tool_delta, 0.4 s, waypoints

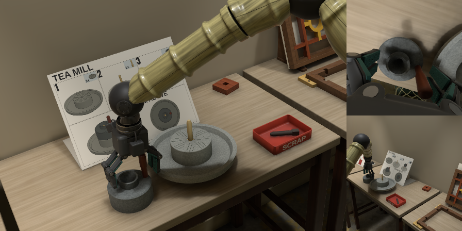R -181 783 932, -7 100 -5, 87 8 49, 112. Camera 858, -5 54 84, 100 9 0

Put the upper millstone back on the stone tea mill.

R500500500500500500460
